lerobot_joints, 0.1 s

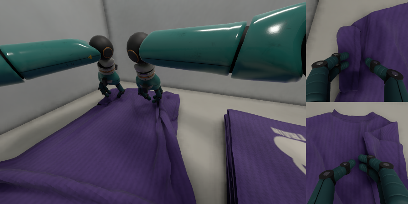R joints 78 3 -59 54 33 -76 157, 598 92 43, 50 -2 -87, -4 -100 0, 6, tips 0 -12 145, 12 11 147, -12 11 147. L joints 56 38 -35 73 -147 85 -59, 626 296 32, 36 21 -91, 6 -98 -21, 35, tips 0 26 146, 12 -26 147, -12 -26 147. Torso joints 481. Base. Head 10 30. Camera 197 16 260, 85 15 -50, 17 -99 0
{"right_j1.pos": 77.8, "right_j2.pos": 2.7, "right_j3.pos": -59.3, "right_j4.pos": 53.7, "right_j5.pos": 32.8, "right_j6.pos": -76.5, "right_j7.pos": 157.0, "right_grip.pos": 5, "right_thumb_x.pos": 0.0, "right_thumb_y.pos": -11.9, "right_thumb_z.pos": 145.2, "right_index_x.pos": 11.5, "right_index_y.pos": 11.0, "right_index_z.pos": 146.5, "right_middle_x.pos": -11.5, "right_middle_y.pos": 11.1, "right_middle_z.pos": 146.5, "left_j1.pos": 56.0, "left_j2.pos": 37.6, "left_j3.pos": -35.0, "left_j4.pos": 72.8, "left_j5.pos": -146.8, "left_j6.pos": 84.9, "left_j7.pos": -58.7, "left_grip.pos": 28, "left_thumb_x.pos": 0.0, "left_thumb_y.pos": 26.5, "left_thumb_z.pos": 145.6, "left_index_x.pos": 11.5, "left_index_y.pos": -25.6, "left_index_z.pos": 146.9, "left_middle_x.pos": -11.5, "left_middle_y.pos": -25.7, "left_middle_z.pos": 146.8, "t1.pos": 480.5, "forward.pos": 0.0, "left.pos": 0.0, "turn_left.pos": 0.0, "pan.pos": 9.9, "tilt.pos": 30.1}

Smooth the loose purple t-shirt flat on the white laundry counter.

{"right_j1.pos": 77.8, "right_j2.pos": 2.7, "right_j3.pos": -59.3, "right_j4.pos": 53.7, "right_j5.pos": 32.8, "right_j6.pos": -76.5, "right_j7.pos": 157.0, "right_grip.pos": 5, "right_thumb_x.pos": 0.0, "right_thumb_y.pos": -12.2, "right_thumb_z.pos": 145.3, "right_index_x.pos": 11.5, "right_index_y.pos": 11.7, "right_index_z.pos": 146.2, "right_middle_x.pos": -11.5, "right_middle_y.pos": 10.8, "right_middle_z.pos": 146.1, "left_j1.pos": 55.7, "left_j2.pos": 37.3, "left_j3.pos": -35.3, "left_j4.pos": 72.3, "left_j5.pos": -147.0, "left_j6.pos": 84.2, "left_j7.pos": -58.7, "left_grip.pos": 28, "left_thumb_x.pos": 0.0, "left_thumb_y.pos": 26.8, "left_thumb_z.pos": 145.7, "left_index_x.pos": 11.5, "left_index_y.pos": -25.6, "left_index_z.pos": 146.9, "left_middle_x.pos": -11.5, "left_middle_y.pos": -26.2, "left_middle_z.pos": 146.8, "t1.pos": 480.5, "forward.pos": -0.2, "left.pos": 0.0, "turn_left.pos": 0.0, "pan.pos": 9.9, "tilt.pos": 30.0}
